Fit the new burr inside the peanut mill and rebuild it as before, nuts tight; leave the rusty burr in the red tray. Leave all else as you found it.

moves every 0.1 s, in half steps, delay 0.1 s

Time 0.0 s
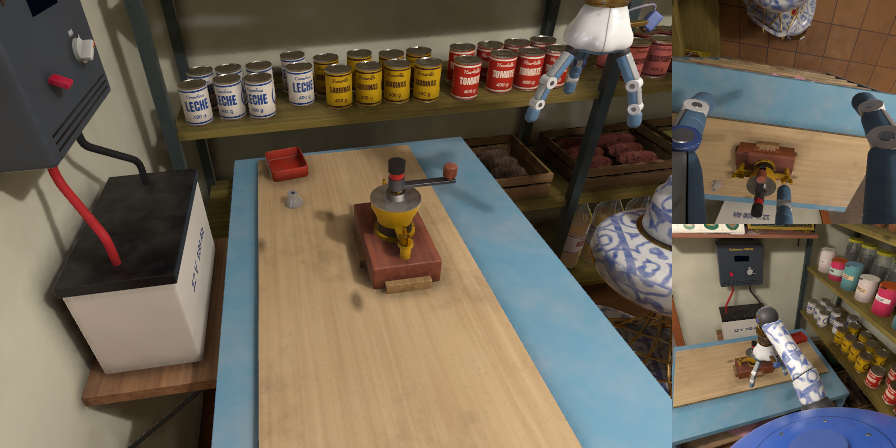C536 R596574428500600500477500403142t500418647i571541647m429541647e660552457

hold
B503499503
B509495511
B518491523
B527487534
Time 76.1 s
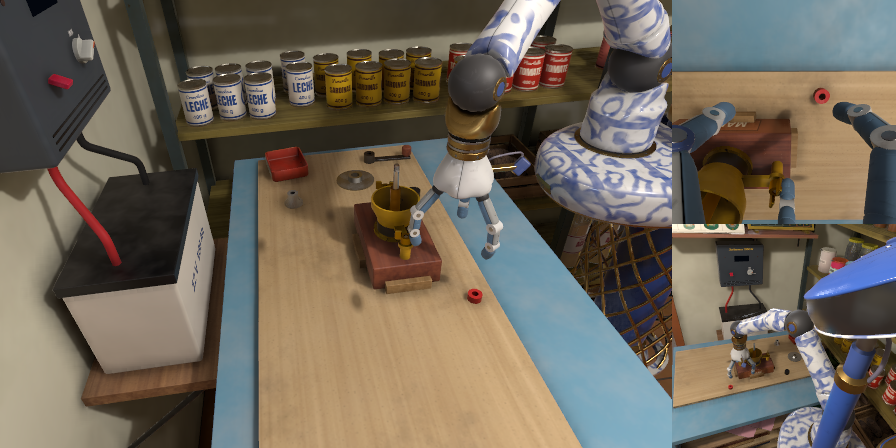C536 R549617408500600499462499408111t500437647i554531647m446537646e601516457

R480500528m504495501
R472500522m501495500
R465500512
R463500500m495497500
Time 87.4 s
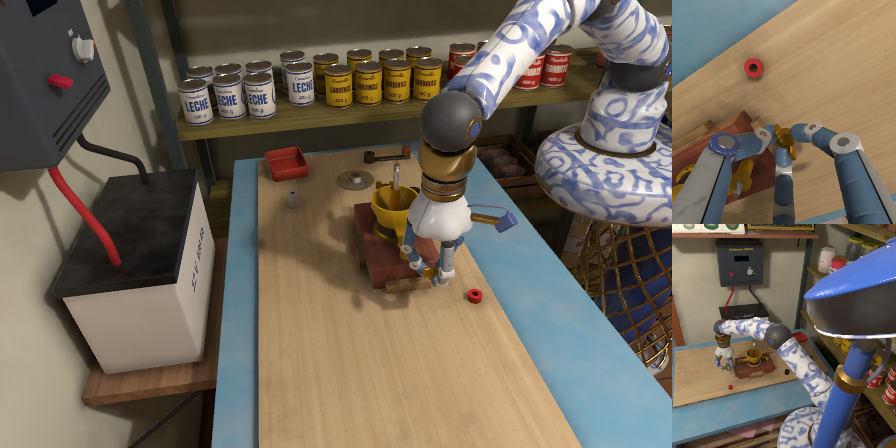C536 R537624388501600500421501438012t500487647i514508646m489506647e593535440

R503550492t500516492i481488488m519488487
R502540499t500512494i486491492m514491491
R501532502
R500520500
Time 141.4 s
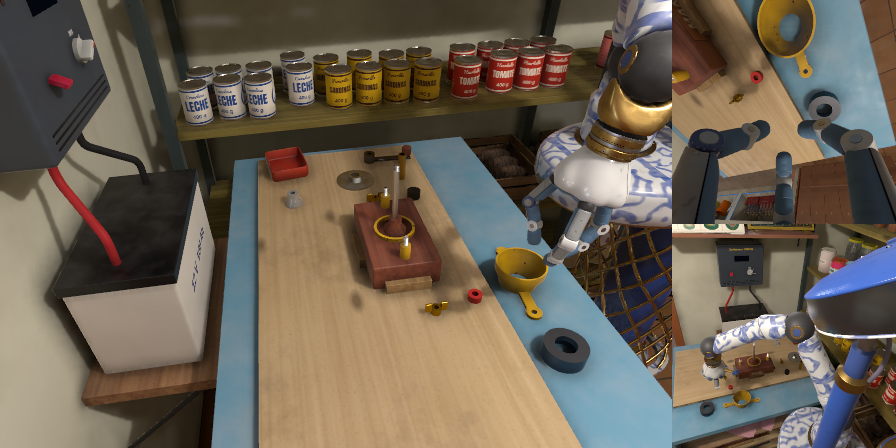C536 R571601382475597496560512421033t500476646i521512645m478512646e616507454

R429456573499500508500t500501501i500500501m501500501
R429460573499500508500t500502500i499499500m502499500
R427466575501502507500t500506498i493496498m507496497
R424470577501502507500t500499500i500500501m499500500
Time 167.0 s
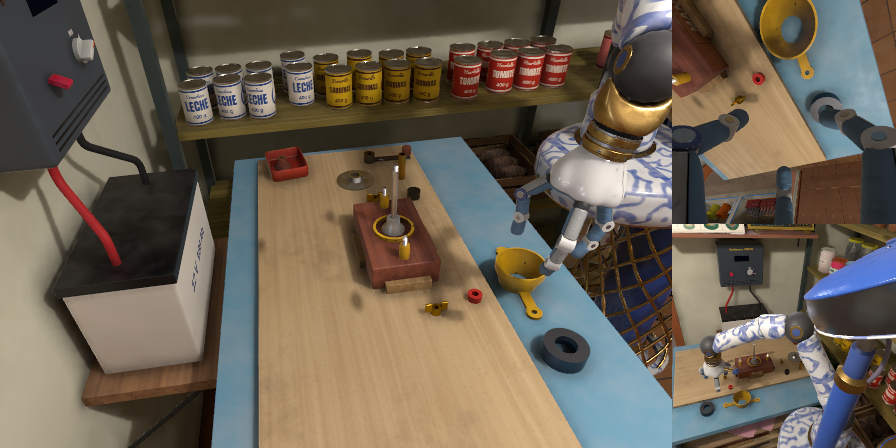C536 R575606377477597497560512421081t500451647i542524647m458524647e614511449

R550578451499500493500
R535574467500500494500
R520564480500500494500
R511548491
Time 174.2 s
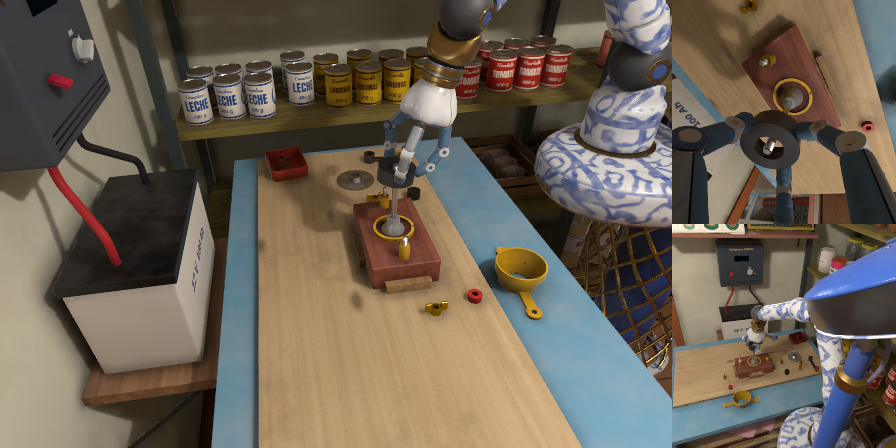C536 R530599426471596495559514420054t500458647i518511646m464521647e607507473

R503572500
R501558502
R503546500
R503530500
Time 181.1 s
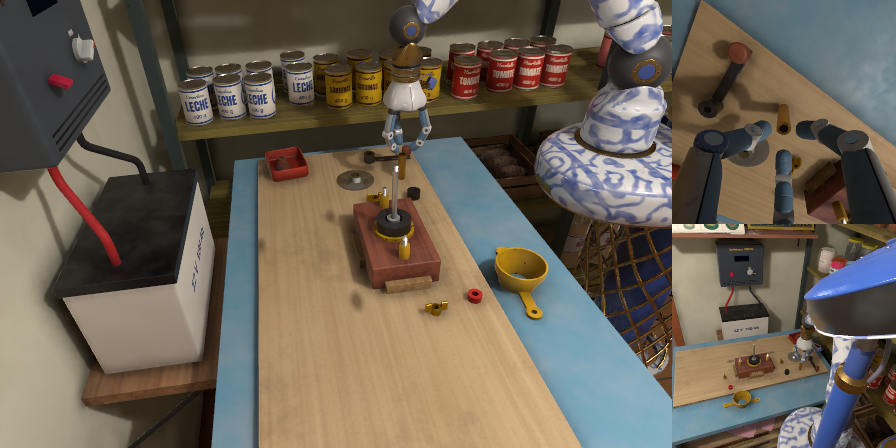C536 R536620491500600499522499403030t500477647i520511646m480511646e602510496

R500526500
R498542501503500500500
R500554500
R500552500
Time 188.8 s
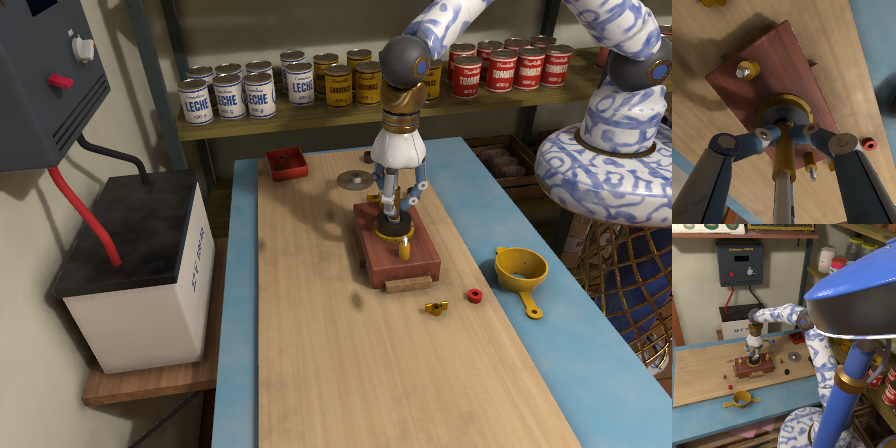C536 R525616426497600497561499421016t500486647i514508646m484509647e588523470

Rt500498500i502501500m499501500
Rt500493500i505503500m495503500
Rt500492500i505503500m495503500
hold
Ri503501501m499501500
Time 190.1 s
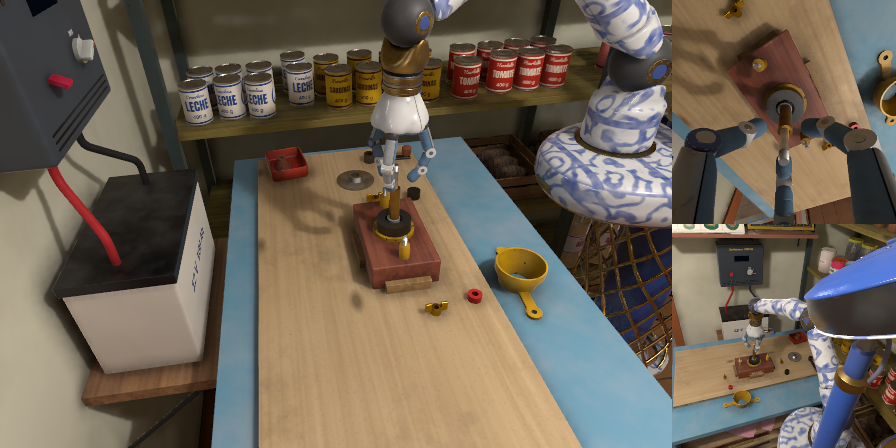C536 R525596426497600497561500421043t500471647i525514646m475515647e593517471

R510440496t500487500i512507500m488507500
R532462488502502499500t500483500i515509500m485509500
R555480478t500482500i516510500m484509500
R579500468502504499500t500484500i514508500m486508500
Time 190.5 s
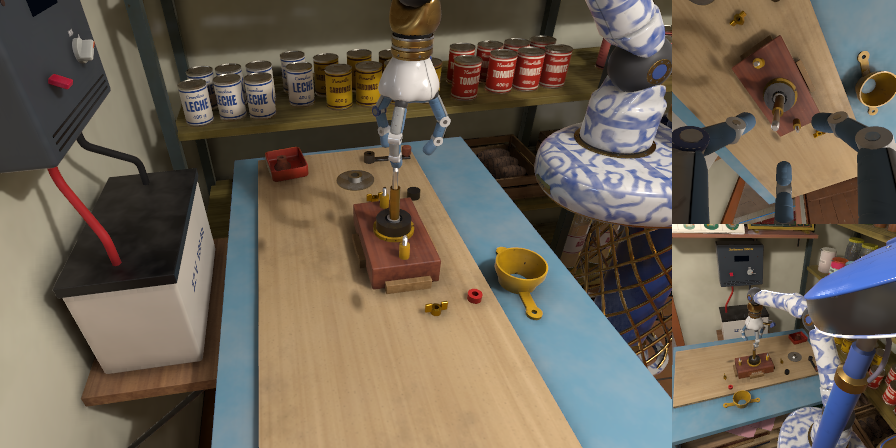C536 R532587423497600497561500421077t500453647i540523646m460523647e599513471

R593516464500504497500
R597530462500504497500i505503500
R596538461500504497500
R593548464500504497500
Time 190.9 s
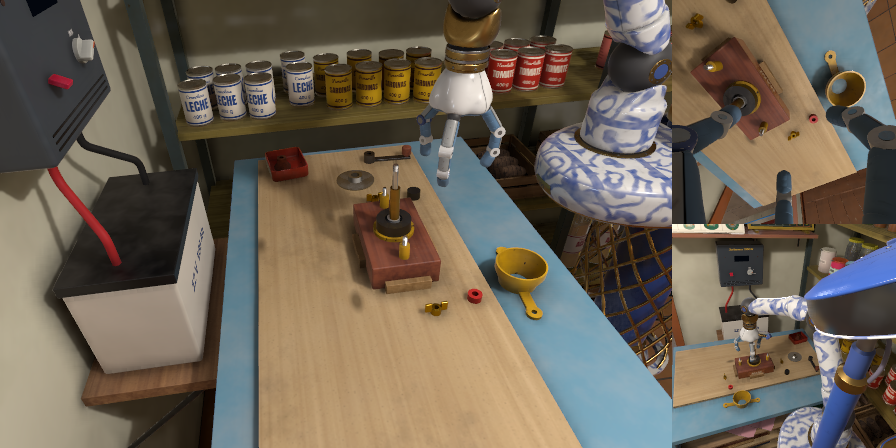C536 R551593415498600498558500419097t500443647i549528646m452528647e609506470

R589554465500504497500
R583562467502504499500
R577570470502504499500
R567578473500504497500
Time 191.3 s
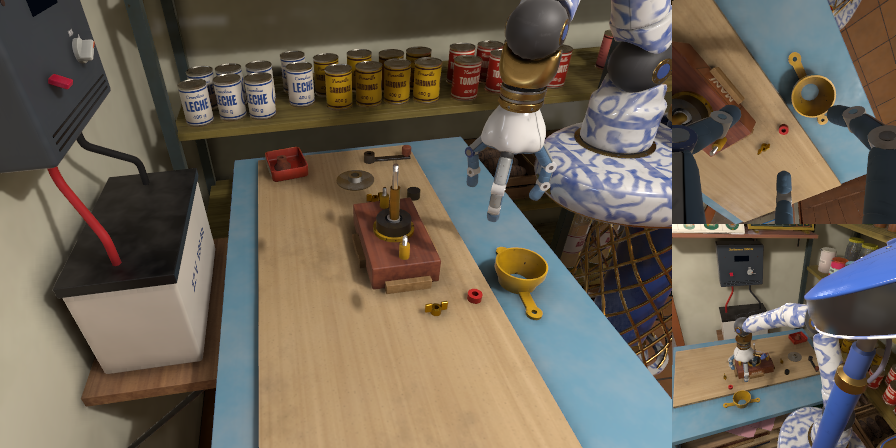C536 R569606408499600499556500417097t500443647i549528646m451528647e613505466

R555584478500504497500
R538578485
R523566493499502498500
R510546496499502498500
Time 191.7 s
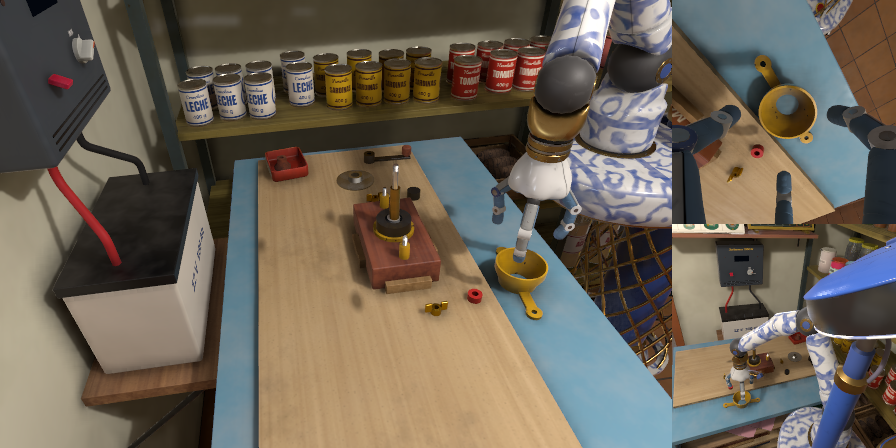C536 R578621405500600500554500416097t500443647i549528646m451528647e610508461

R504528499
R502514499
hold
R498498501
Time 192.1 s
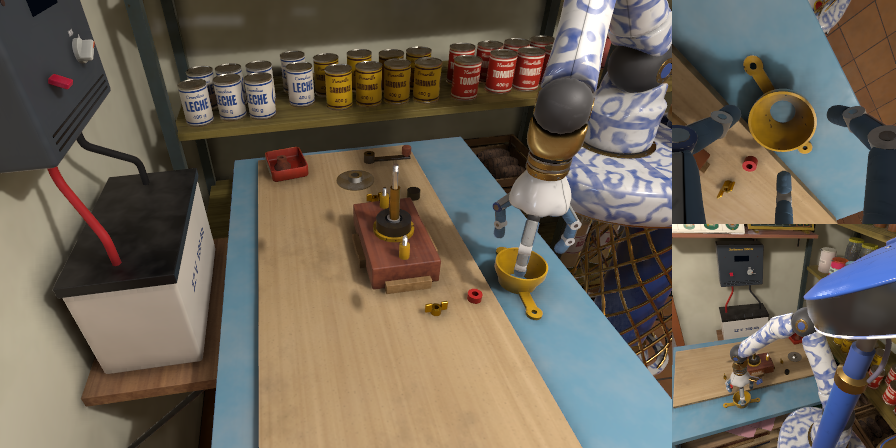C536 R579626404500600499553499415097t500443647i549528646m451528647e607510458

hold
hold
hold
R500512500
R500524500
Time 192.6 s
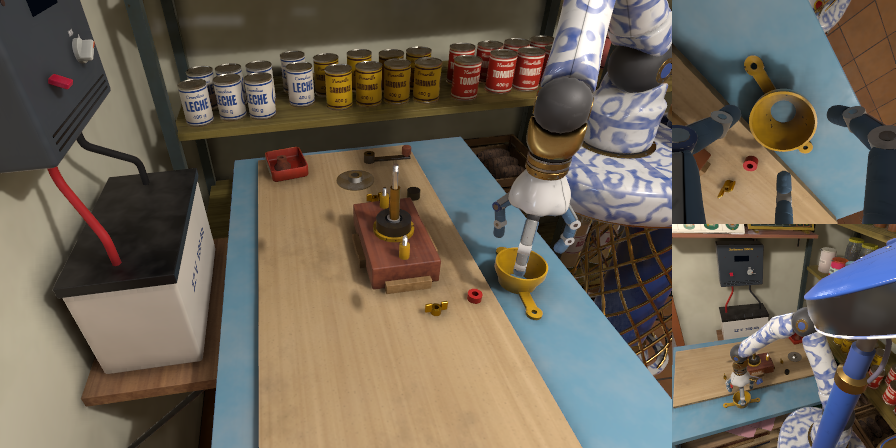C536 R579626405500600499553499415097t500443647i549528646m451528647e607511458

R500534500
R501536502t500504500i497498500m502499500
R500530500t500506500i496497500m504498500
R500520500i496497500
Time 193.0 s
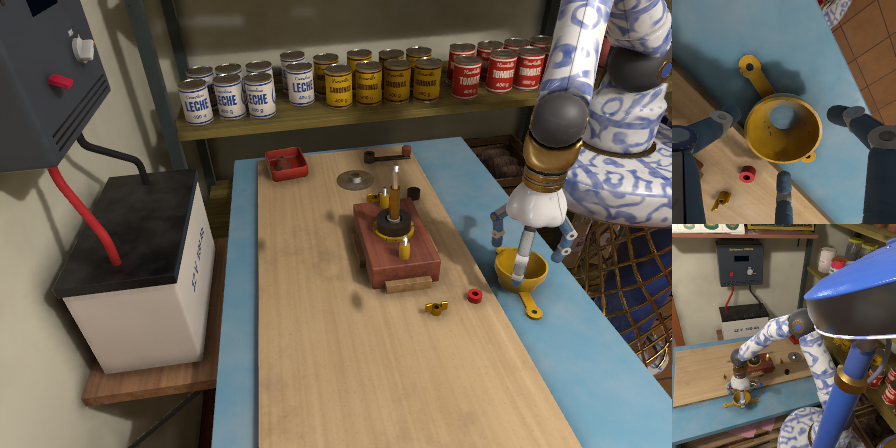C536 R579634405501600499553499415095t500445647i548528646m452528647e604514456

Ri495497500m504498500
R501502502t500502500i495498500m504498500
Rt500504500i495498500m504497500
Rt500504500i496498500m504497500
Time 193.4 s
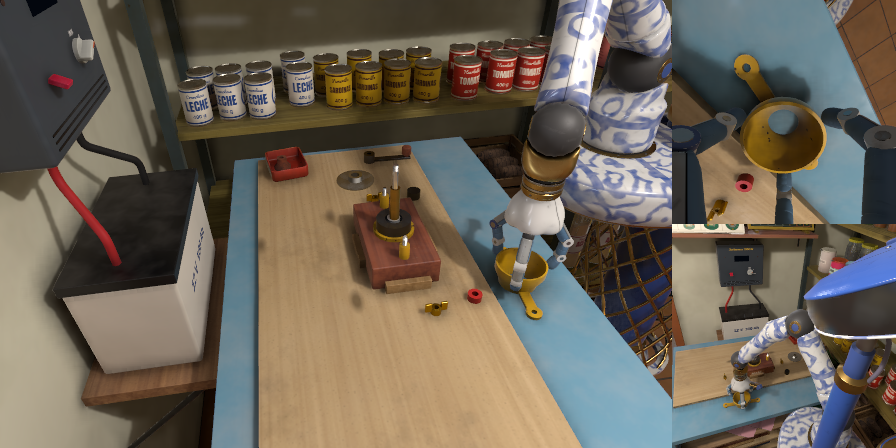C536 R579635405500600499553499415086t500449647i543525646m456526647e604514455

Rt500499500i501500500m504497500
Rt500504499i494496499m506497499
Rt500514498i483490497m517491497
Rt500523496i472484493m527485493
R498498501t500524495i470483491m529483491
R500492500
R500482500i471482491
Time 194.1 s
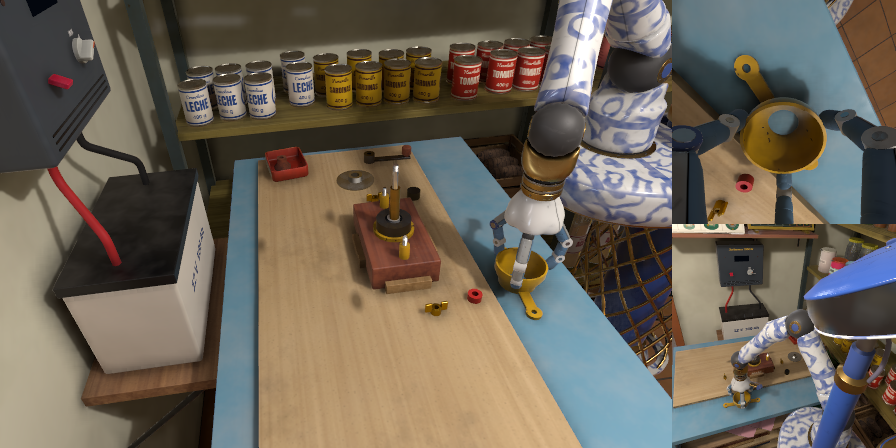C536 R578635405500600499553499415079t500452646i541524646m460523646e604514455

R500464500
R497446503
R490426504500498500500
R483412505500496500500
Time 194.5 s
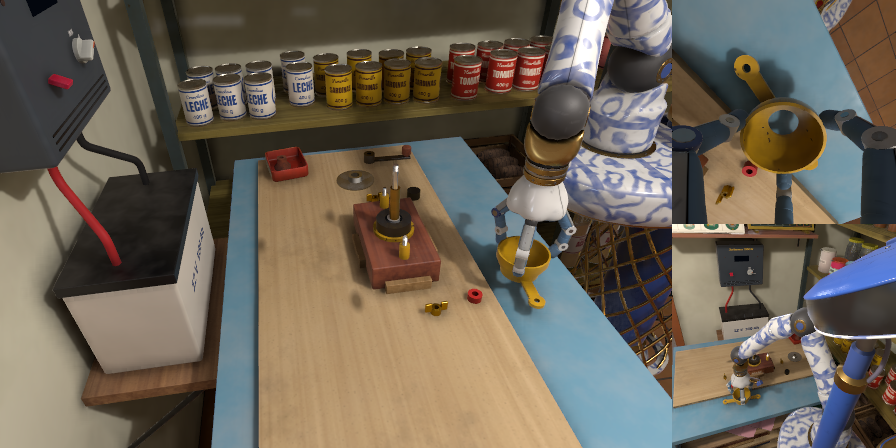C536 R578625405500600499553499416079t500452646i541524646m460523646e608510460

R472404511
R461402516502496499500
R446406521
R436410524500496500500
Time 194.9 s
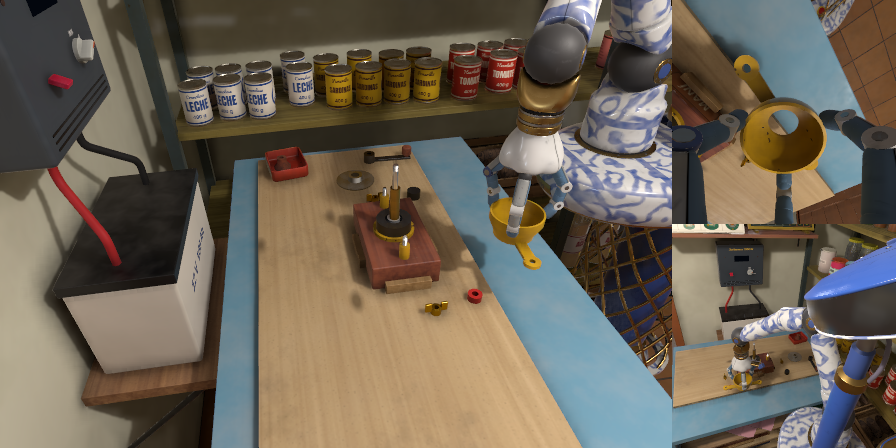C536 R570604408501600500556499417079t500452646i541524646m460523646e612505466

R430418527
R424424529500496500500
R416434531
R411442532501496502500
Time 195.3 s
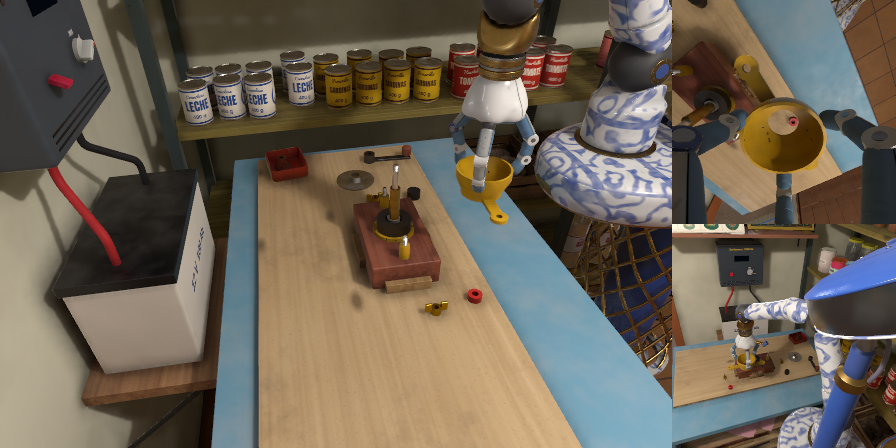C536 R556590413501600499558499419079t500452646i541524646m460523646e611505469

R407448536
R407458536501496502500
R408474535
R414488533498498501500
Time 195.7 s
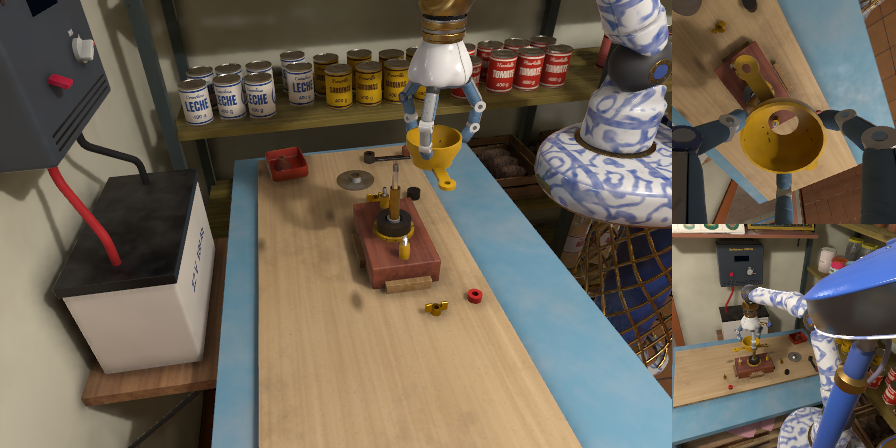C536 R534580422501600500560499420079t500452646i541524646m460523646e599513470

R440508523498498501500
R465526515
R486550505
R496566501
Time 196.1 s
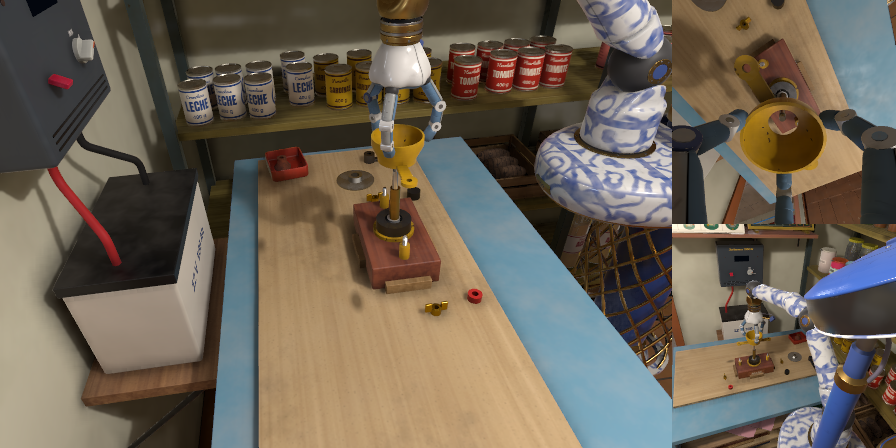C536 R525585425501600499561499421079t500452646i541524646m460523646e592519470

R500572500
R503572500
R503564500i472481491m528484491
R501550502
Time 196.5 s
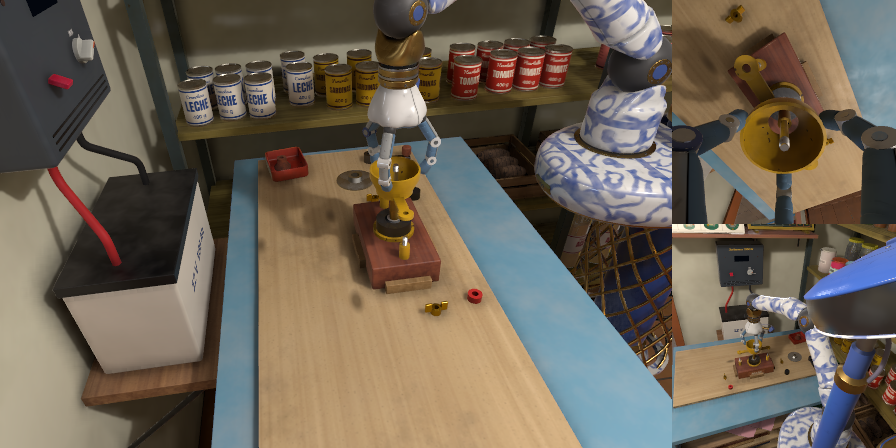C536 R525601425501600499561499421079t500452646i541524646m460523646e590521470

R501532502
R503518500
R502506499
hold
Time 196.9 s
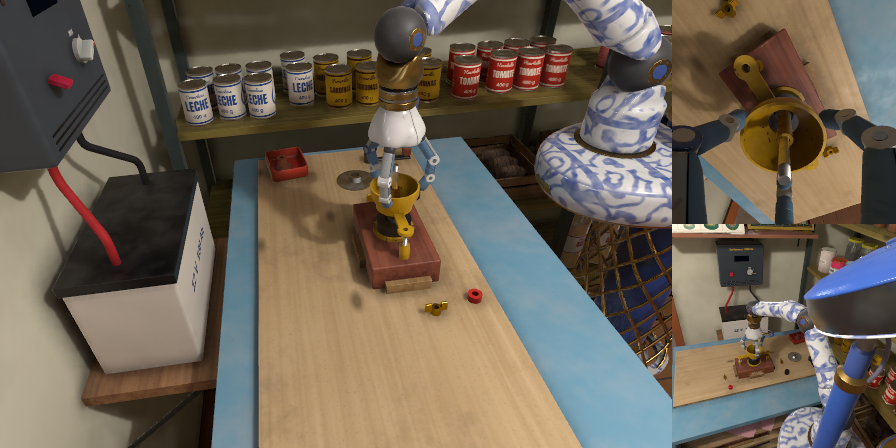C536 R525606425501600499561499421079t500452646i541524646m460524646e589522470

hold
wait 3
R500500500
R502502499
R502504499
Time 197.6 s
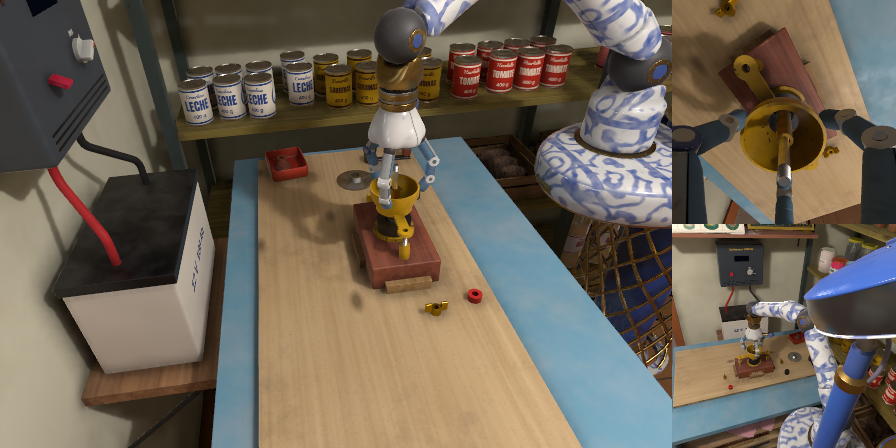C536 R525607425500600499561499421079t500452646i541524646m460524646e589522470

R501506502
R501510502
R500510500
R500508500
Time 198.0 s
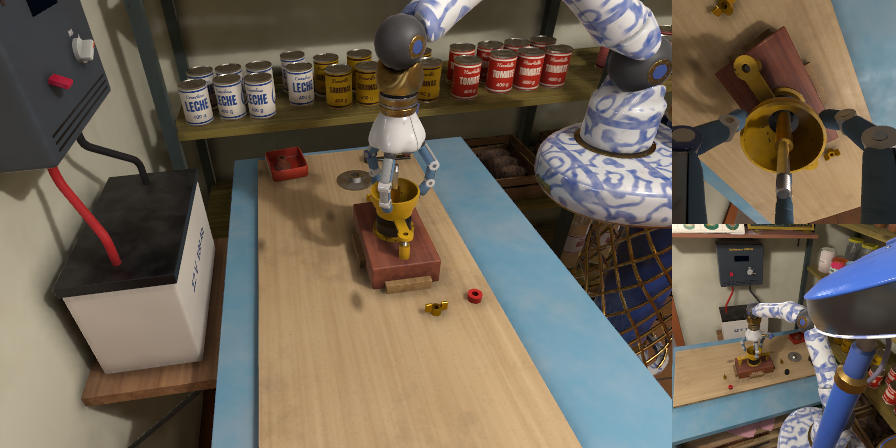C536 R525609425500600499561499421079t500452646i541524646m460524646e588523470

R501508502
R501510502
R500510500
R500508500
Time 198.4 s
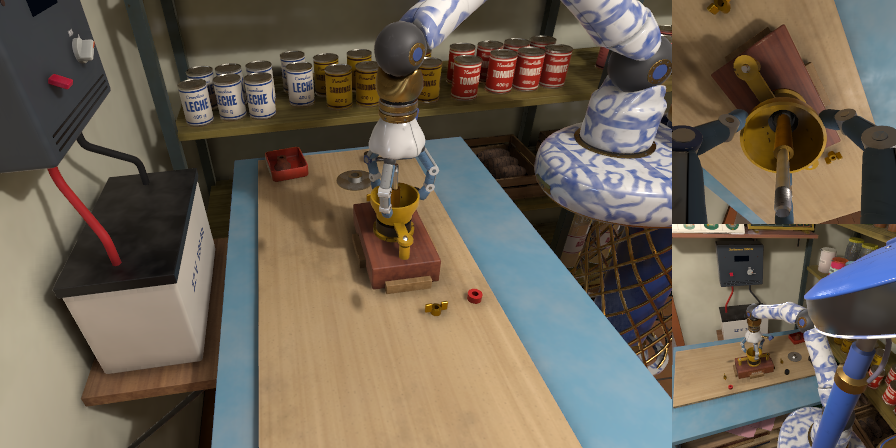C536 R525611425501600499561499421079t500452646i541524646m460524646e588524469

R500506500
R501502502
hold
hold
Rt500520496i475485493m523486494
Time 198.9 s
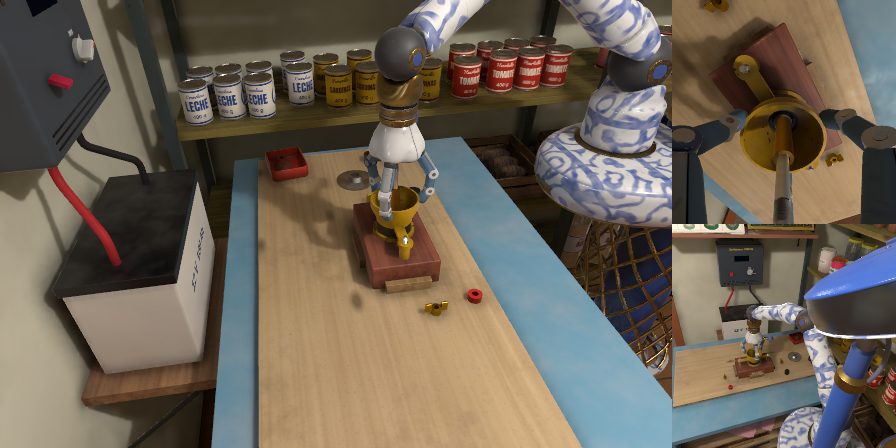C536 R525612425500600499561499421082t500450646i542524647m459524647e588524469

R500500500t500508499i489493499m510494499
Rt500499500i500500501m500500501
Rt500499500i501500500m499501500
Rt500499500i501501500m499501500
Rt500498500i501501500m498501500
Rt500496500i503502500m496502500
Rt500492500i507504500m492504500
R500498500t500495500i506503500m494503500
Ri504502500
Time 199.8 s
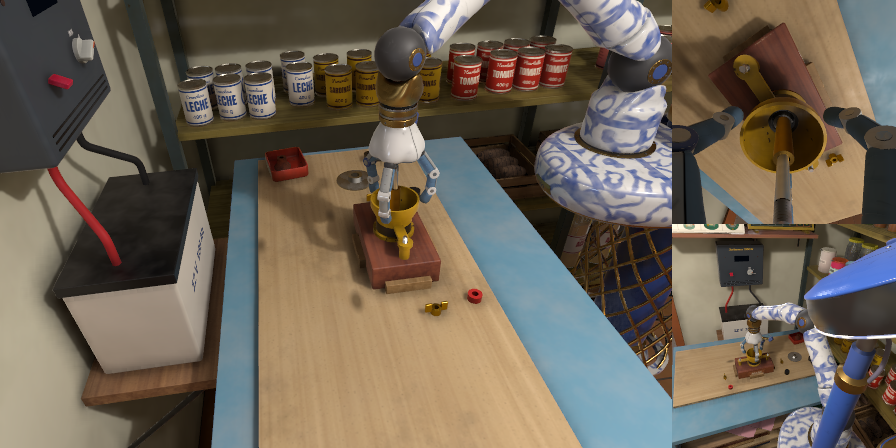C536 R525612425500600499561499421096t500443647i548528647m452528647e588524469

R500496500
R500488500
R500476500
R500452500
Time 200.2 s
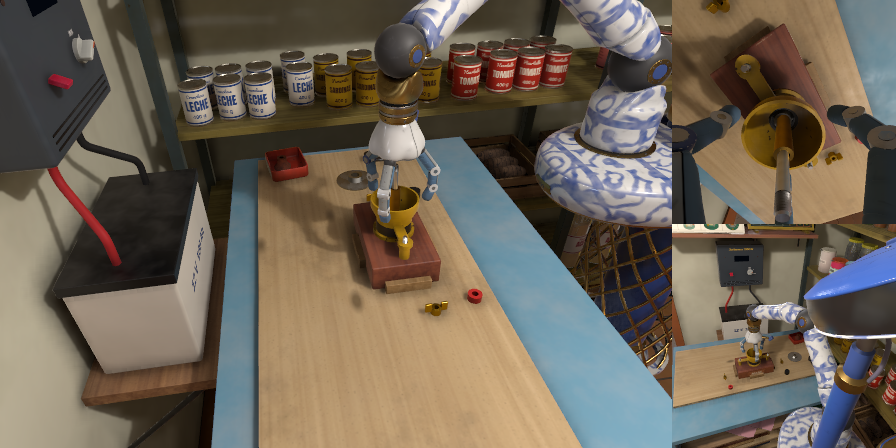C536 R525610425500600499561499421098t500443647i549528647m451528647e588523469

R500430500
R500416500
R498412501t500504500i498499500m502499500
R498428507502504499500t500510500i493496500m507496500
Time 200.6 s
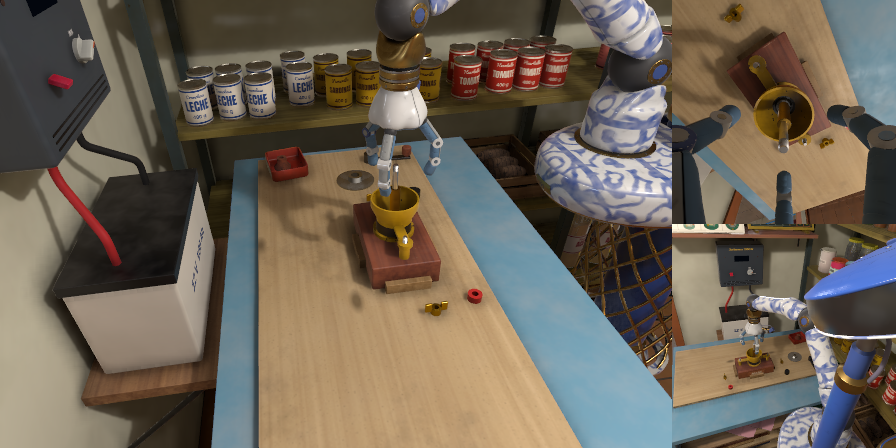C536 R525593425500600499561499421097t500444647i549528647m451528647e592519470

R497452518502506499500t500513500i490494500m510494500
R494480545500510500500i490494500m510494500
R491502572500514500500t500510500i490494500m510494500
R489524587499518498500t500511500i490494500m510494500
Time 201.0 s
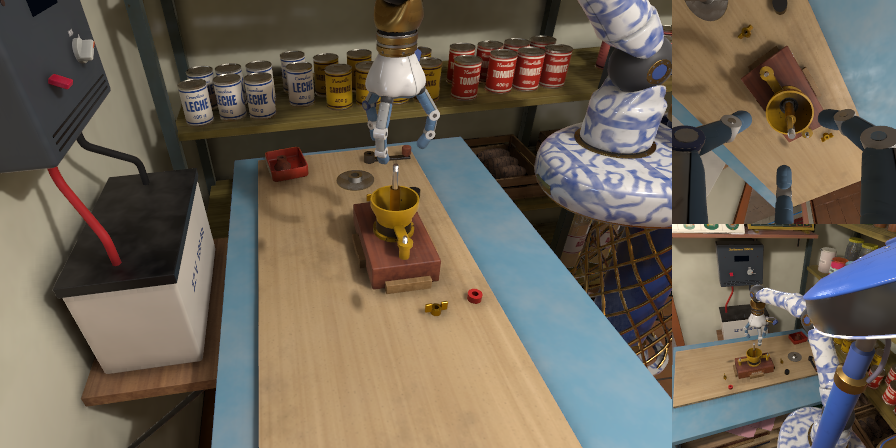C536 R524588434500600499555499416072t500457647i539522647m462522647e594517474

R487542591500520500500t500512500i489494500m511494500
R488556590502522499500t500512500i489494500m511494500
R490566586502522499500t500505500i495497500m504497500
R489576576500522500500t500506498i491495497m509495497
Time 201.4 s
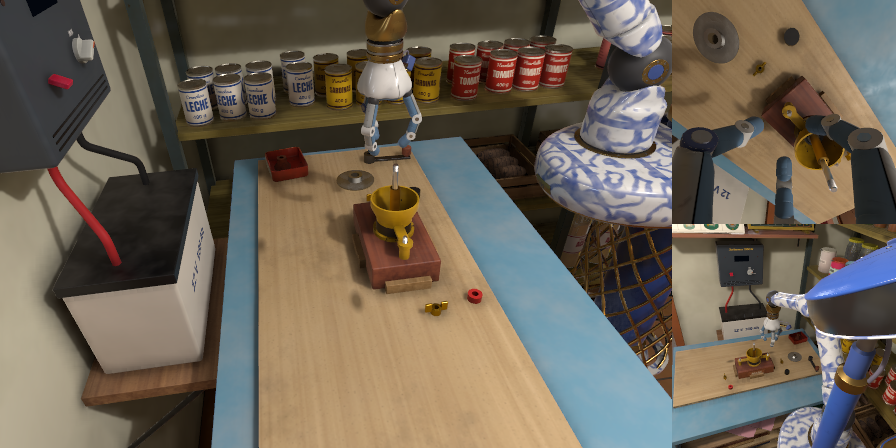C536 R521599453501600499541499409045t500470647i527516647m473515647e593516482

R491582569501522502500t500502500i498499500m502498500
R493588556501520502500t500503500i496498499m504498499
R494592545500520500500t500510497i488493495m512493495
R497582530500518500500t500499500i500500501m501500500
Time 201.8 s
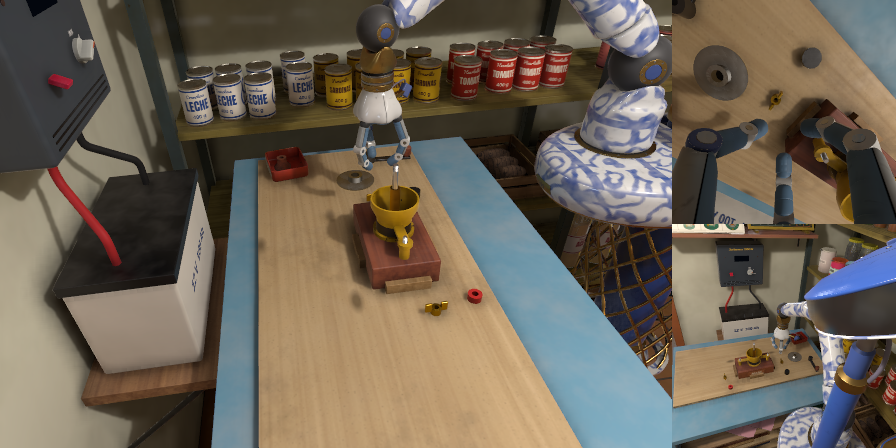C536 R519618465501600499527499404034t500475646i522513645m479512645e589520486

R499570517501514502500t500507498i491495497m509495497
R500548506501510502500t500496502i505503503m495503503
R500528503
R501512502500502500500
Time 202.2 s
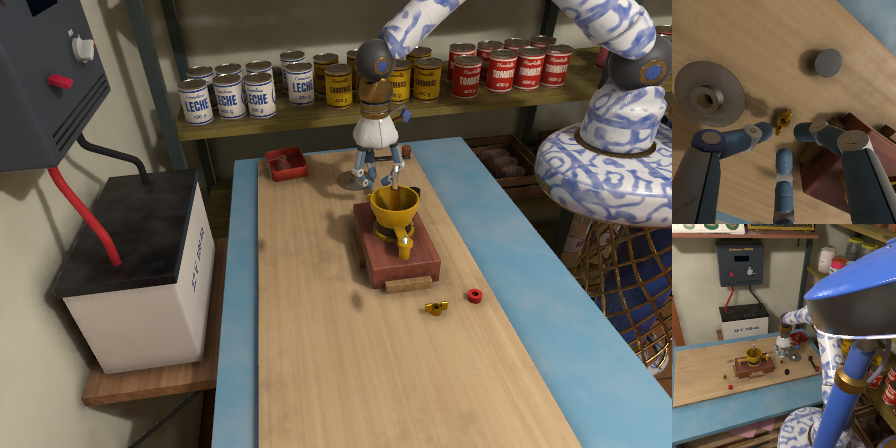C536 R519629467501600499519499402031t500476646i520512646m481511646e585524486

Rm497502501
hold
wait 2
R499510498500498500500
R499524498500496500500
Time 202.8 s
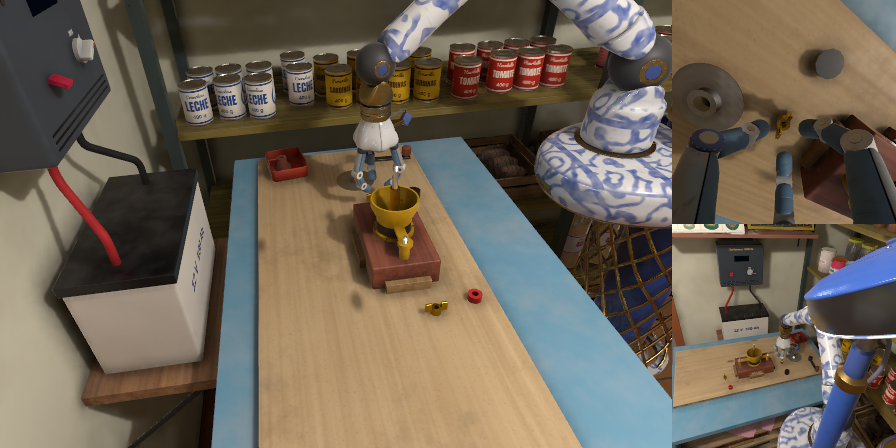C536 R519629467501600499519499402036t500474646i522513647m478513646e585525486

R497534500498496501500
R500536500
R500528500500498500500
R500518500t500502500i498499500m502499500
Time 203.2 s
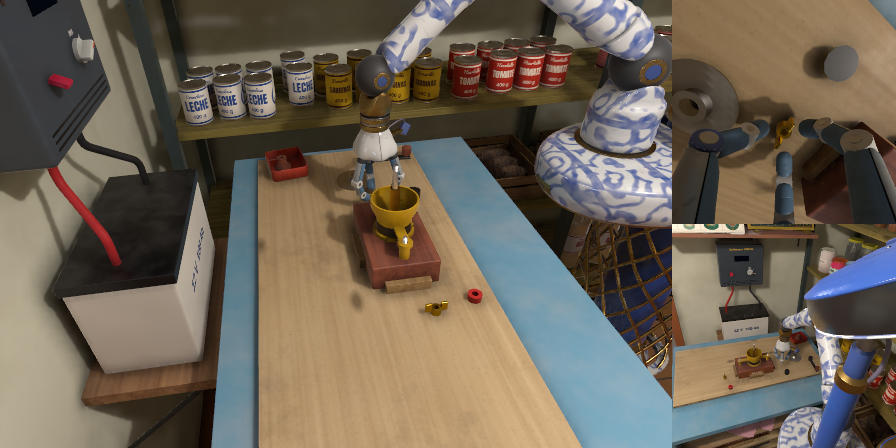C536 R519637467500600499521499402036t500474646i522513647m478513646e582528486

R500510500t500505500i496498500m504498500
hold
Rt500505500i496497500m504497500
Rt500504500i496497500m504497500
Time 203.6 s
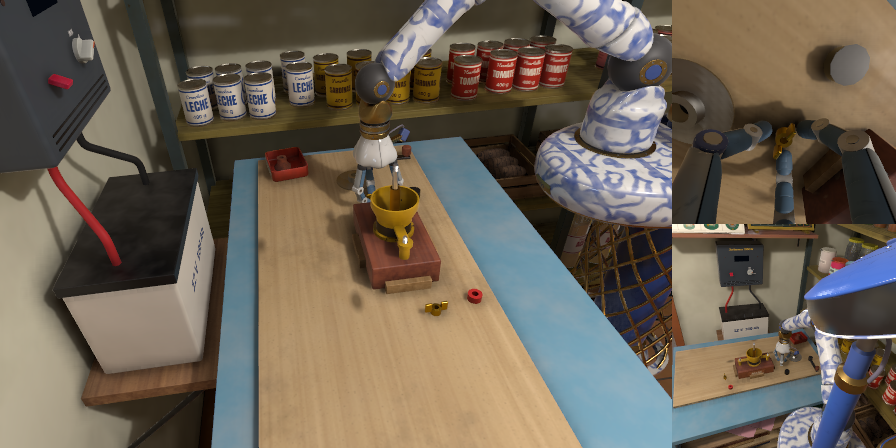C536 R519638467501600499521499402029t500478646i520512647m481512646e582529486

Rt500504500i496497500m504497500
Rt500504500i496498500m504498500
Rt500504500i495498500m504498500
Rt500499500i495497500m505498500
